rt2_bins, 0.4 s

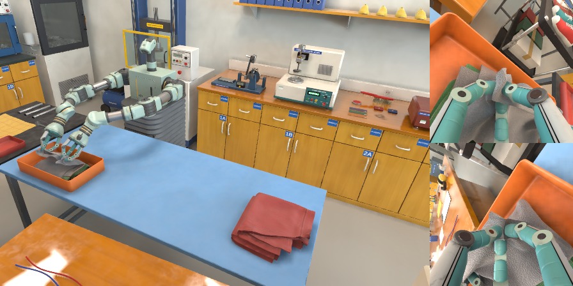R 821 -96 111, 80 14 -58, -58 -4 -81, 5, tips 0 -6 145, 9 8 146, -13 6 145. L 820 50 110, 80 -13 -58, 53 -29 80, 6, tips 0 6 146, 9 -9 146, -12 -7 142. Base. Camera 1616 1232 940, -79 -36 -50, -45 89 5

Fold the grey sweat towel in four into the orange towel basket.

0 128 128 127 129 126 127 190 128 128 128 128 128 128 128 128 128 129 128 128 128 128 128 193 128 128 128 128 128 128 128 128 128 128 128 128
